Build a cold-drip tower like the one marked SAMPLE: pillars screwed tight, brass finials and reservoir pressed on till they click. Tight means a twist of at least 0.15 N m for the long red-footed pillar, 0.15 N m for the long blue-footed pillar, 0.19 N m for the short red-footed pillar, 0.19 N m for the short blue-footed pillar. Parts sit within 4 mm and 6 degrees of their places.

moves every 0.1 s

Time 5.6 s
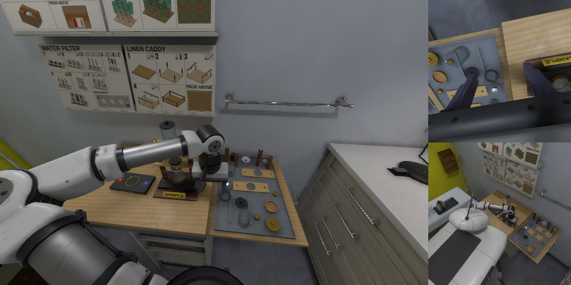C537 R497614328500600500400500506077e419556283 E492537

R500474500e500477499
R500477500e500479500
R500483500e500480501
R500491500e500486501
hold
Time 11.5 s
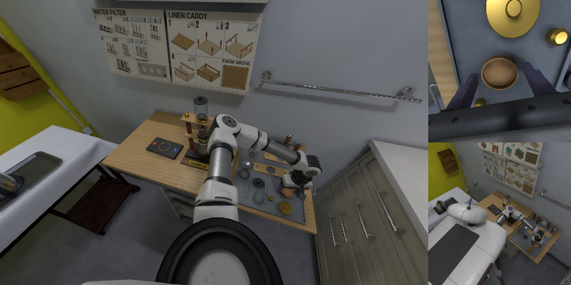C547 R592673326500600500400500508077e508581338 E504547

hold
hold
R500500500500500500496
hold
R500500500500500500496
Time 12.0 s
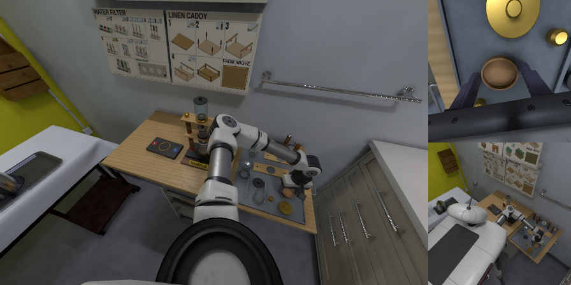C547 R592673326500600500400500508065e508581338 E504547

hold
R499500500500500500496
hold
R500500500500500500496
hold
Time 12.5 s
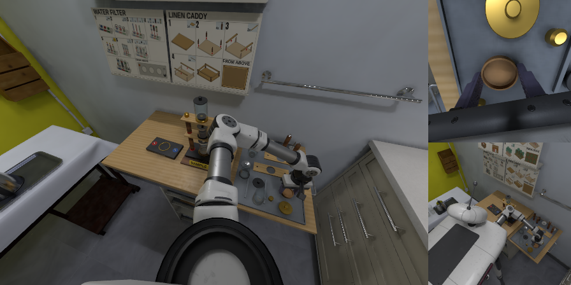C547 R591673326500600500400500508058e508580338 E504547

R500500500500500501496
hold
hold
hold
R500490500500500500505
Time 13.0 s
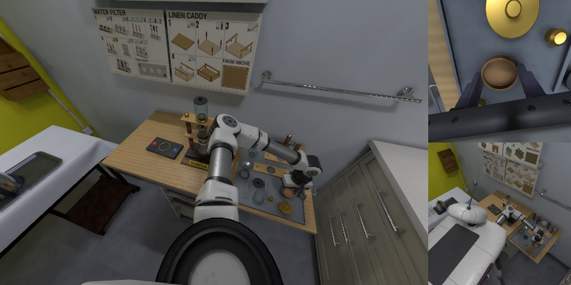C547 R591673326499600500400499508057e509580338 E504547

R499479500
R492474501
R482474500500499500500
R467470502500496500500
R455465503500492500500
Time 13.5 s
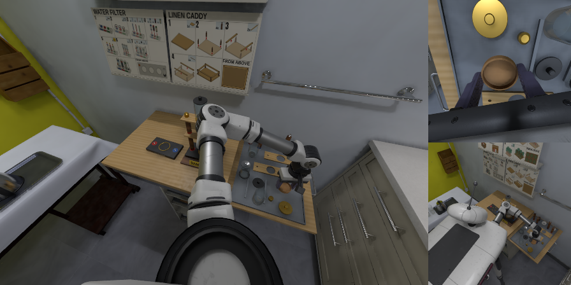C547 R581657327500600500400500503057e499571338 E504547

R446465504500489500500
R441469505500487500500
R438475507499485500500
R437480509499483501500
R436485512499482501500
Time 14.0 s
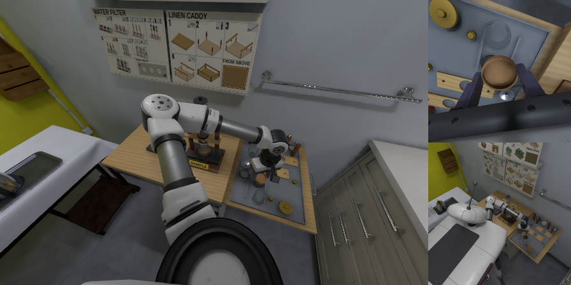C547 R548643331500600500403500476057e465558328 E504547

R435490514500481501500
R434494515500479500500
R435496516500478500500
R435497517500478500500
R435498517500478501500
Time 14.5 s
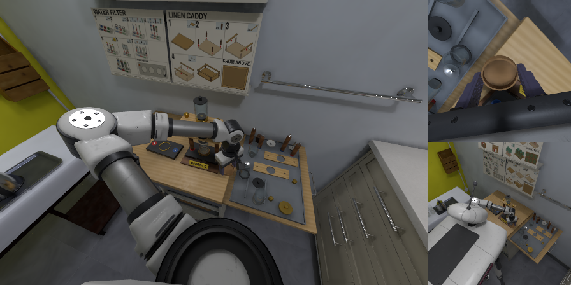C547 R512640340501600500420501440057e436553306 E504547

R435498517500477501500
R435498518500477501500
R435498519500477500500
R436498521500477500500
R437499523500477500500
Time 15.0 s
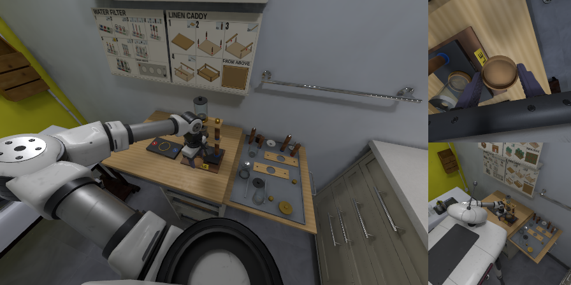C547 R477639350500600500453500412057e423552285 E504547

R438501525500478501500
R439503528500479501500
R441505531500479501500
R444507536501480501500
R448511541501482501500
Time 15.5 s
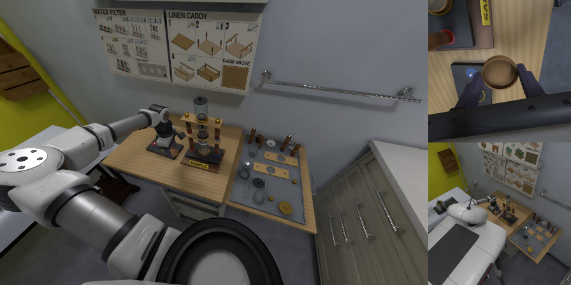C547 R445641367500600500491500400057e421557283 E504547

R453516546500483500500
R459520549500485500500
R466523549501488501500
R474524545501491502500
R484522534501495502500
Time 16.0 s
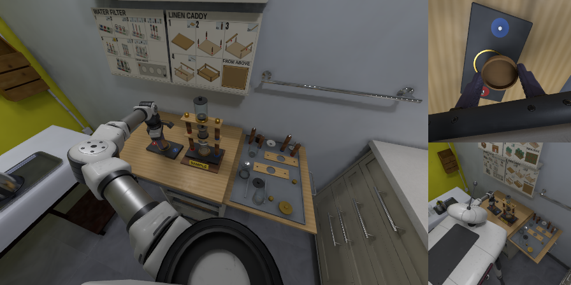C547 R426651389501600499513499401057e429572302 E504547

R492518522
R497511511
hold
hold
hold
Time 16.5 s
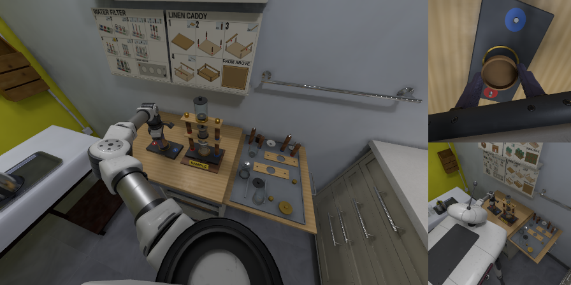C547 R424656395499600500515500401057e433577308 E504547

R503506500
R506513499
R505515499
R502511499
R500506500
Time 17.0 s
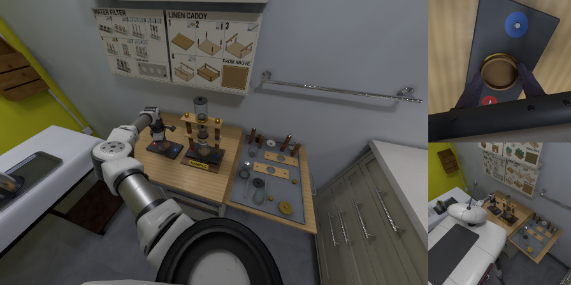C547 R425662395499600500514500401057e433579308 E504547

hold
hold
R500500500
R500500500500500499516
hold
R500500500500500500500
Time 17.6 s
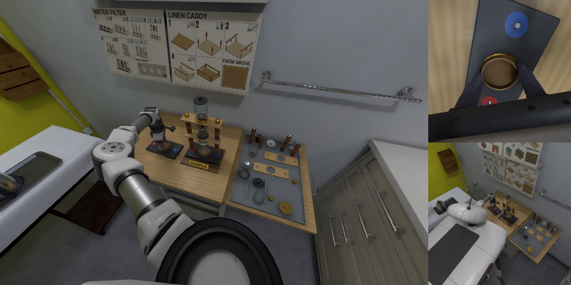C547 R425662395500600500514500401066e433580308 E504547

hold
hold
hold
R500498500
R500492500
R501486499
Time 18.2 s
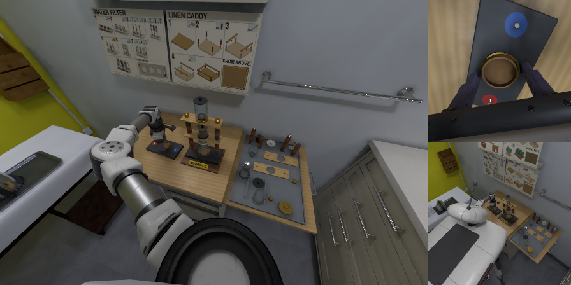C547 R425660395500600500514500401073e433579308 E504547

R504481491
R509479480500502500500
R517476465500510500500
R525474454500519500497
R532475448500527499500
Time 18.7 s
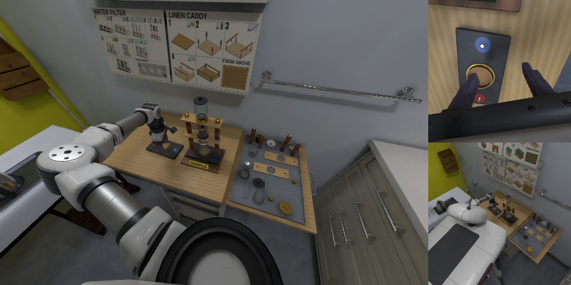C547 R434647378499600501495501400073e424566294 E504547

R538478446499533499500
R544482449499536500500
R550485453499537500500
R556489459499538499500
R560494465499537499500
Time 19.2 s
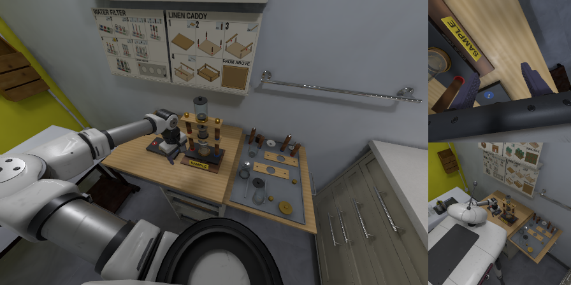C547 R460639353500600501433501426070e419555277 E504547

R563498470499534500500
R566500475499532500500
R567501478499530499500
R566500478499527499500
R564497474499524500500
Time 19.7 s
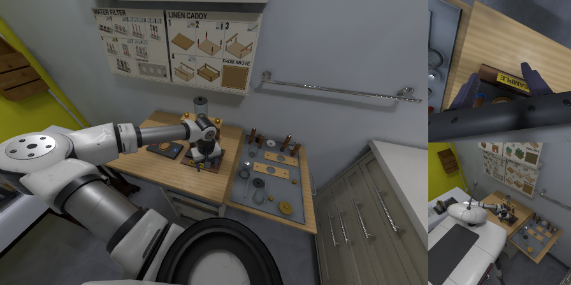C547 R496639339500600500404500473070e424554288 E504547

R563495471500521500500
R563497471500517499500
R563500472499515499500
R564503475499512500500
R564507478500510500500
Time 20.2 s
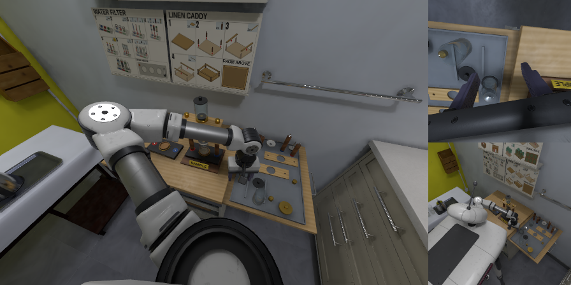C547 R531638325499600500400499501070e442553312 E504547

R561511480500508499500
R555514482500505499500
R539517487
R523517493500501500500
R510511497
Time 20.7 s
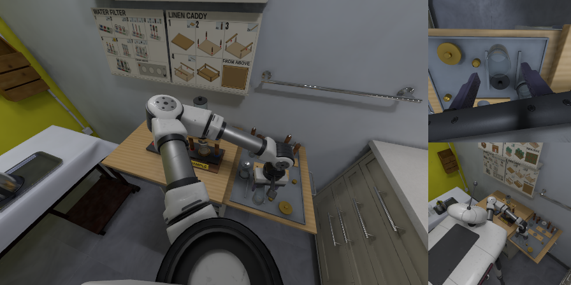C547 R552647317499600500400499508070e467559329 E504547

hold
hold
hold
hold
hold
R500507500
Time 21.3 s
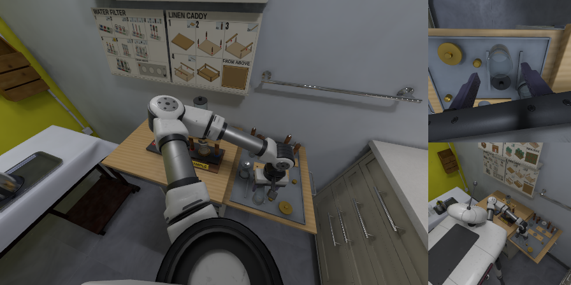C547 R553647317500600500400500508070e468559330 E504547

R500516500
R500523500
R500525500
R500521500
R500516500500500499496
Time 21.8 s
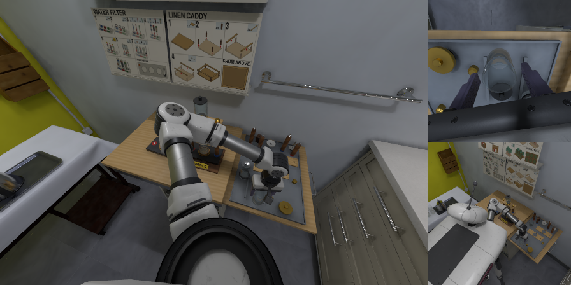C547 R553659317500600500400500508070e470566332 E504547

R500508501
R500502500500500500500
R500500500
R500500500500500500496
hold
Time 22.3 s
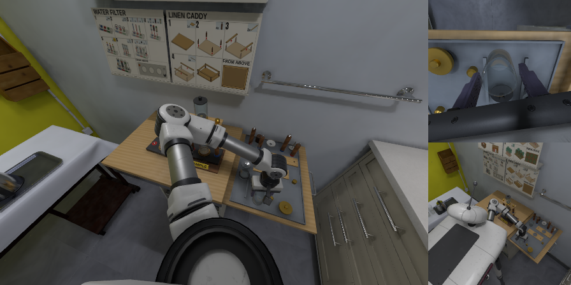C547 R552660317500600500400500508063e470567332 E504547

R500500500500500500496
hold
R500500500500500500496
hold
R500500500500500500496
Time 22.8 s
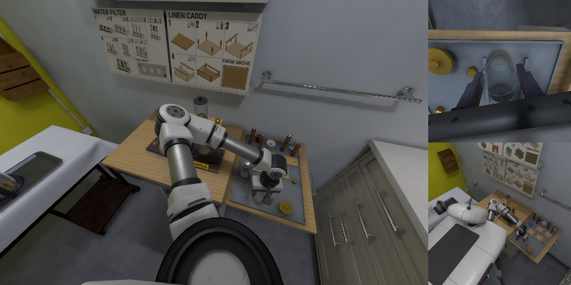C547 R553660318500600500400500508051e470567332 E504547

hold
R500500500500500500496
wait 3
R500490500
R499480500
R491477504
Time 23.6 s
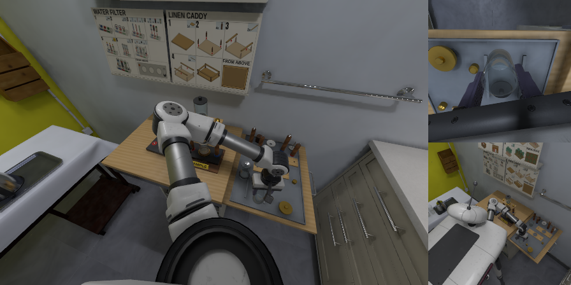C547 R552655318500600500400500509051e469564331 E504547

R480478509500499500500
R465476515500494500500
R452475520500488500500
R444477523500484500500
R440479524500480500500
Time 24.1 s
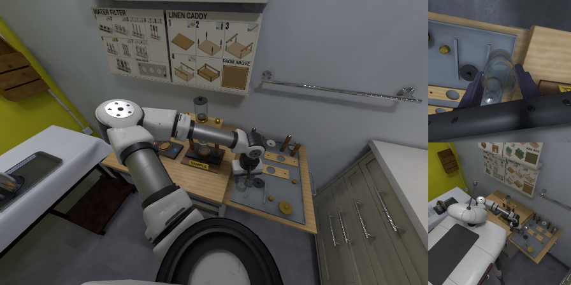C547 R532643326501600500400501493051e447554316 E504547

R439483525500477501500
R438487526499475501500
R437491525499473500500
R435492525500471500500e472500456
R435491524501470501500e474512460
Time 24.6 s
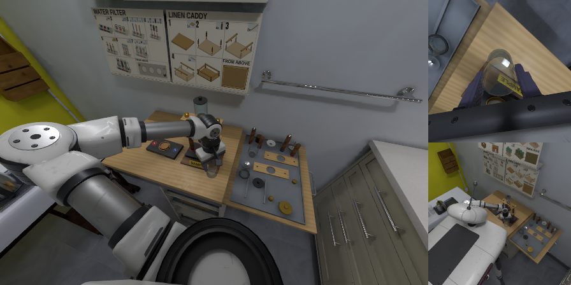C547 R494635341501600500419500442051e426550291 E504547

R436490523500470501500e479512465
R437490525500470501500
R438490528500470501500
R439492531500470500500
R441495535500471500500
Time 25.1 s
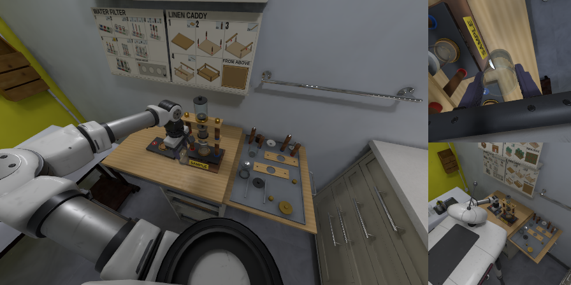C547 R460630356501600500463500407051e420553278 E504547

R444499540500472501500
R447502545501474501500
R451506548501476501500
R454509550501478501500
R458512549500483501500
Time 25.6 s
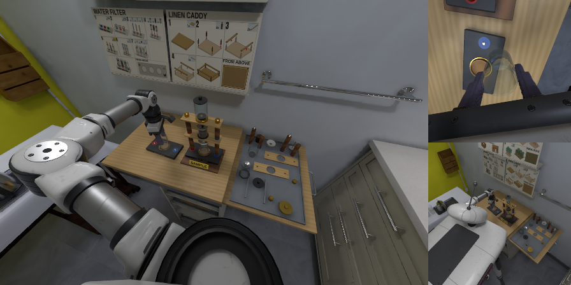C547 R432633381501600500509499400051e423559290 E504547

R463514545501488501500
R473515534501493501500
R484514522
R494508512
R500503505
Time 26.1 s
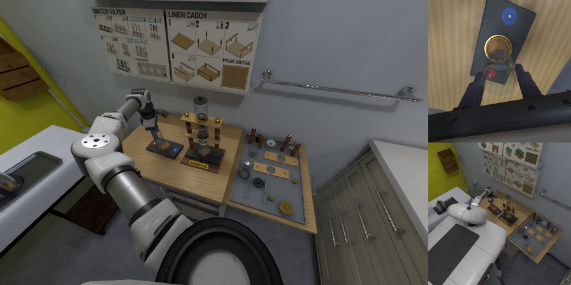C547 R421639394500600500517500402051e431569305 E504547

hold
R501500500
R501500500
R506504501
R512508502
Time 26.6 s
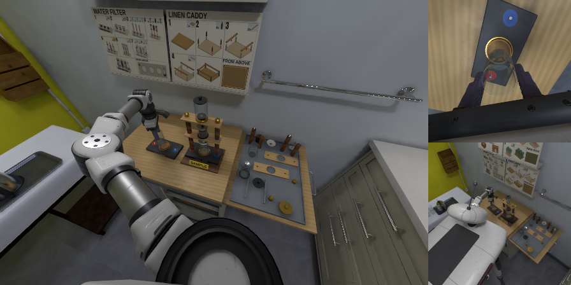C547 R423640394500600500517500401051e432569305 E504547

R511512502
R506513501
R502512500
R500509500
R500508500
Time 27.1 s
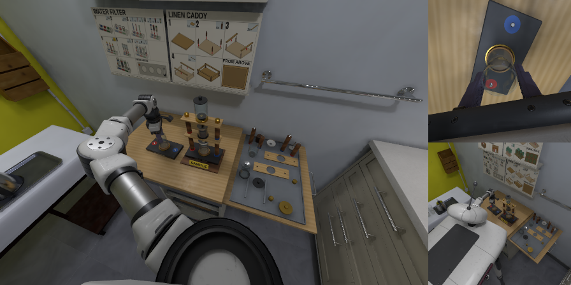C547 R425646395500600500517500401051e432572306 E504547

R500508500
R500505500
R500502500
hold
hold
R500501500
R500500500500500500515
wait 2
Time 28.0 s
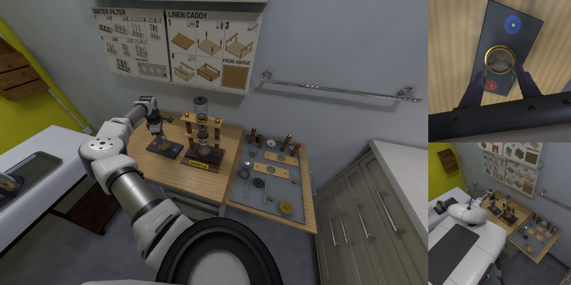C547 R425647395500600500517500401051e432573306 E504547

hold
hold
hold
R500497500
R500484500
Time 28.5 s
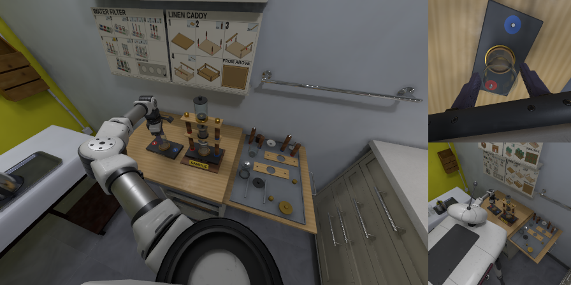C547 R425646395500600500517500401066e432573306 E504547

R501469499
R507460493
R515458486500501500496
R526463474500503500500
R537469464500504500500
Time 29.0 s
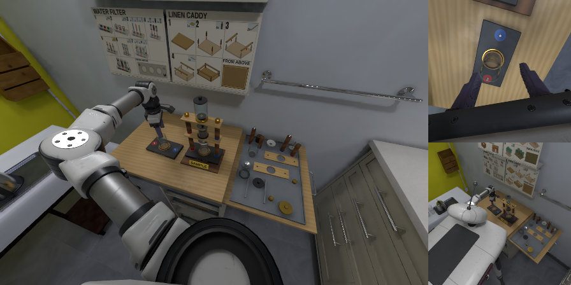C547 R434626386500600501514501401066e428560298 E504547

R544476458499505500500
R548481456499506499500
R550487456499506499496
R551490456499506499500e491495478
R553492458499507499496e493499484
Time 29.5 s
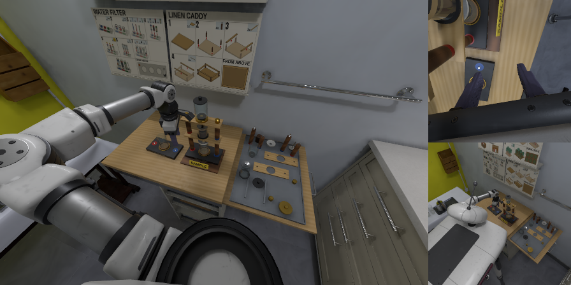C547 R460618363499600501503501400054e423549282 E504547

R554494461499508499500e495504492
R557495466499508499496e499508503
R560495472499508499500e505504514
R564496483499508499496
R566497494499508499500
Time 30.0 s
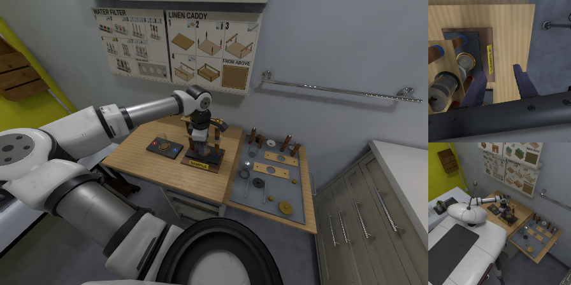C547 R492615349500600500488500401046e424549286 E504547

R566496505499508500497
R565495514500509500500
R562497523500509499500
R559500530500508499500
R555505537500508499500
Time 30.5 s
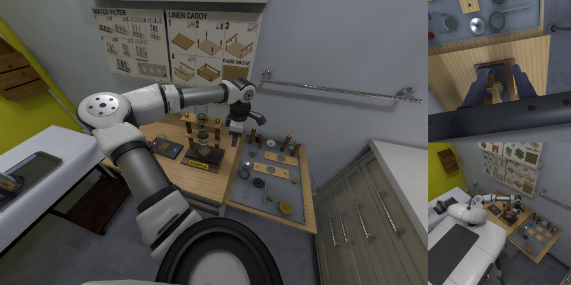C547 R526614360500600500473500404043e445548312 E504547

R550509542500508500500
R544514547501508500500
R539518551501507499500
R535523553501506499500
R531526554501506500500
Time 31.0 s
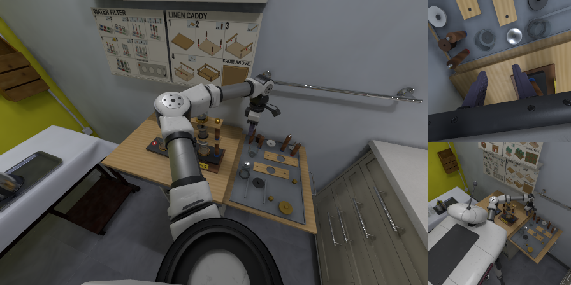C547 R549623386500600499460499408043e473558331 E504547

R528530554501506500500
R525533553502506500500
R521536548502504500500
R516537540502503500500
R509534526
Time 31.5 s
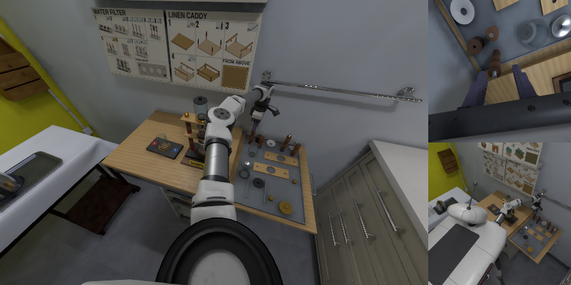C547 R561641409500600499453499412043e504574338 E504547

R503526514
R499515506
hold
hold
hold
R500500501
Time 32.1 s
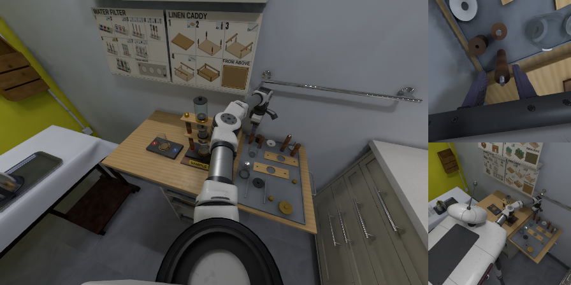C547 R561646412500600500453500412043e510578338 E504547

hold
R499503499
R497506498
R497514499
R498520500500500500496
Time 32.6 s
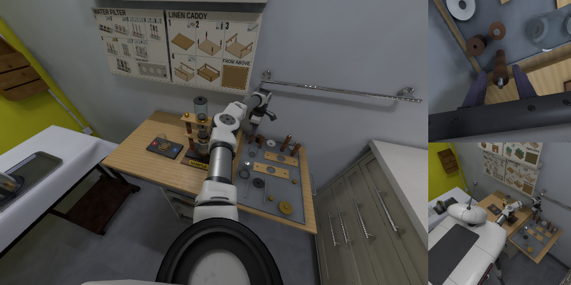C547 R561649411500600500453500412043e509580338 E504547

R500515500
hold
hold
R500499499500500500496
hold
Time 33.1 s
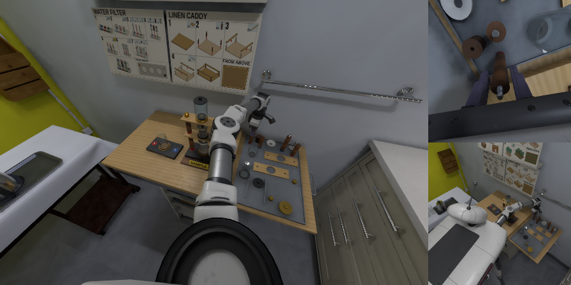C547 R561653411500600500453500412035e509582338 E504547

R500500500500500500496
hold
R500500500500500500496
hold
R500500500499500500496
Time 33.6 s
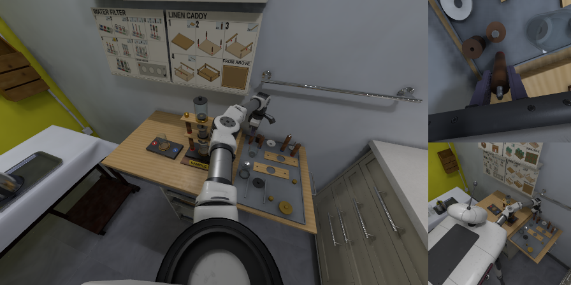C547 R561653411500600500453500412027e509582338 E504547

hold
R500500500500500500496
hold
hold
hold
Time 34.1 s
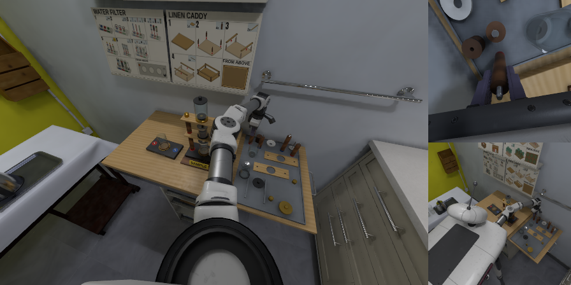C547 R561653411500600500453500412024e509582338 E504547

R500490500
R500479499
R498469492500499500505
R495463483500496501500
R492454472500488502500
